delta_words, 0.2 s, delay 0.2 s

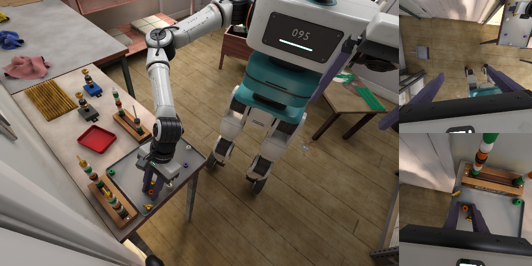R -112 646 242, -24 93 -29, -77 0 63, 31. L 338 274 294, 0 100 0, -87 0 49, 128. Base. Camera 667, 6 79 61, 100 -8 0

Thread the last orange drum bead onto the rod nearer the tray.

R right 0 close 19 L right 0
